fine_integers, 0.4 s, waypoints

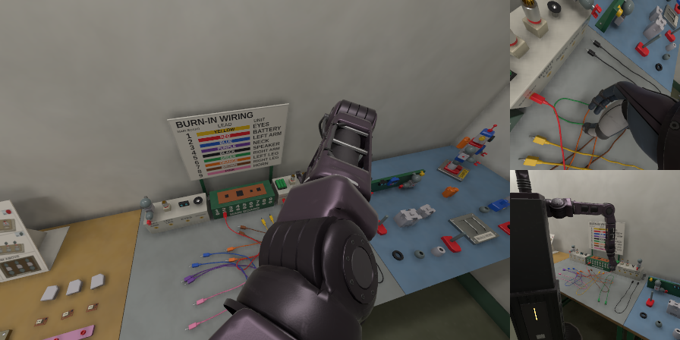R 142 -530 112, 41 26 -87, -70 -52 -48, 23, tips 13 21 104, 20 57 105, 5 57 105, -8 34 55, -18 33 50. Base. Head -60 46. Camera 89 -74 794, 35 -60 -72, -87 -50 0
14174,-53016,11171,-23895,12207,-3506,2308,1259,2134,10441,2011,5701,10519,536,5703,10509,-833,3429,5530,-1805,3259,5003,0,0,0,-10458,8042

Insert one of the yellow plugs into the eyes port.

14019,-53222,11111,-23933,12308,-3469,2308,1265,2144,10442,2001,5750,10516,546,5721,10484,-836,3433,5466,-1788,3257,5014,1839,1779,-21,-10438,8047
